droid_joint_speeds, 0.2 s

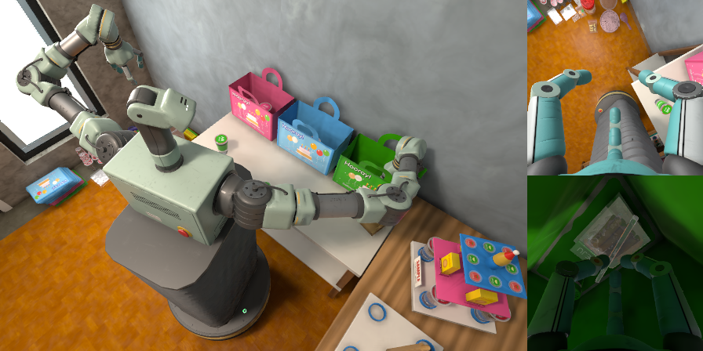R joints 75 65 -84 64 -122 97 -33, 494 -569 79, 0 0 -100, -100 -5 0, 17, tips 0 -17 147, 14 9 146, -14 8 146. L joints 138 80 -104 118 -141 143 -36, 371 469 374, 25 19 -95, 94 -27 19, 71, tips 0 44 146, 38 -22 147, -38 -22 146. Torso joints 322. Base. Camera -254 -392 1033, 51 25 -82, 43 -90 0

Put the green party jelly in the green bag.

[0.63, 0.08, -0.14, 0.14, -0.26, 0.69, -0.27, 0.87, 0.000, 0.000, 0.000, 0.000, 0.000, 0.000, 0.000, 0.000, 0.000, 0.00, 0.00, 0.00, 0.00, 0.00, 0.00, 0.00, 0.50, 0.000, 0.000, 0.000, 0.000, 0.000, 0.000, 0.000, 0.000, 0.000, 0.000, 0.000, 0.000, 0.00]
